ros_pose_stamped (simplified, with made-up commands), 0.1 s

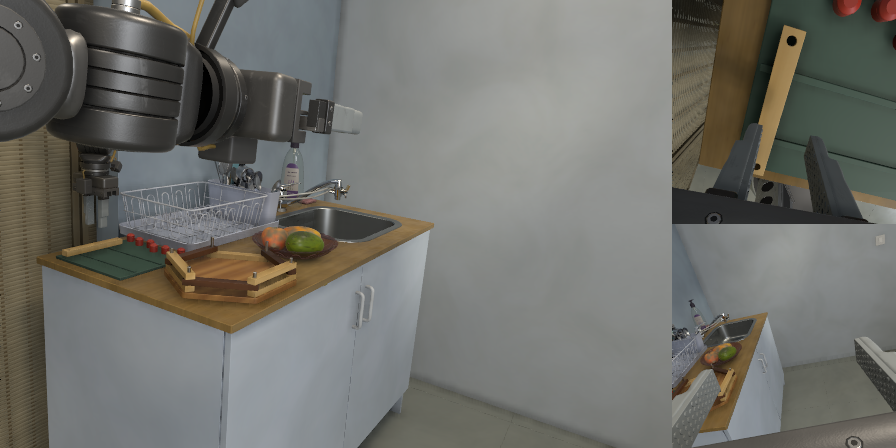R 587 -252 1288, 52 85 -8, 85 -52 0, 110. L 143 619 940, 0 0 -100, 84 -54 0, 36. Base. Camera 568 -764 1311, 13 96 -24, 99 -11 9
right_pose: {position: {x: 0.5874, y: -0.2521, z: 1.2877}, orientation: {x: -0.643, y: -0.359, z: -0.590, w: 0.331}}
right_gripper: {position: 0.1100}
left_pose: {position: {x: 0.1426, y: 0.6186, z: 0.9400}, orientation: {x: 0.877, y: 0.481, z: 0.000, w: 0.001}}
left_gripper: {position: 0.0357}
base: {forward: 0.0000, left: 0.0000, turn_left: 0.000}

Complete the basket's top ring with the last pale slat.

right_pose: {position: {x: 0.5886, y: -0.2520, z: 1.2873}, orientation: {x: -0.644, y: -0.358, z: -0.590, w: 0.331}}
left_pose: {position: {x: 0.1333, y: 0.6273, z: 0.9178}, orientation: {x: 0.887, y: 0.462, z: 0.000, w: 0.000}}
